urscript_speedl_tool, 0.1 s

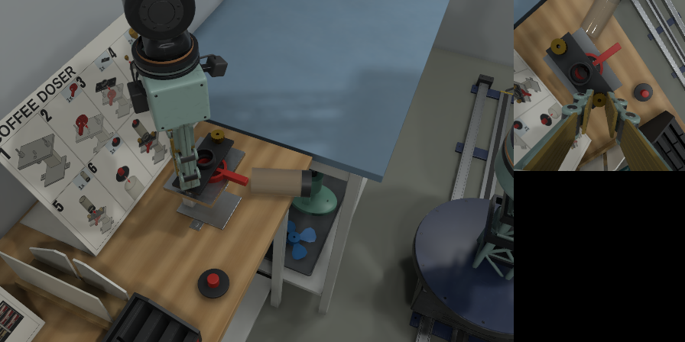R -125 651 546, 0 100 0, 36 0 -93, 24. Camera 1629, 0 77 64, 100 0 0

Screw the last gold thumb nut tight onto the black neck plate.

speedl(in_tool([0.000, 0.000, 0.000, 0.02, 0.00, 1.53]), a=5)
rq_move(234)
